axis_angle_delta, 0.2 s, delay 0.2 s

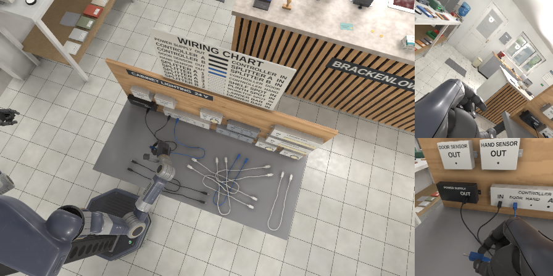R 512 -272 103, 1 64 -77, 100 -2 0, 1, tips 16 35 124, 17 57 125, 7 45 63, -11 43 56, -22 42 51. L 397 447 179, 34 -93 -14, -94 -34 0, 18, tips 15 -24 124, 15 -70 126, 6 -43 75, -10 -40 66, -22 -39 59. Base. Camera 258 -663 1402, 29 10 -95, 34 -94 0

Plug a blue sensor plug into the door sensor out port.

right position: 2.4 2.8 2.5; rotation: 0.01 0.00 -1.00 17.2; gripper: 0.0; thumb: 0.2 1.5 -0.5; index: 0.2 -1.5 -0.6; middle: 0.0 -0.1 0.1; ring: 0.0 0.0 0.0; little: 0.0 0.0 0.0
left position: 0.0 0.0 0.0; gripper: 1.8; thumb: 0.0 0.0 0.0; index: 0.0 0.1 -0.1; middle: 0.0 0.0 0.0; ring: 0.0 0.0 0.0; little: 0.0 0.0 0.0
base: 0.0 0.0 0.0
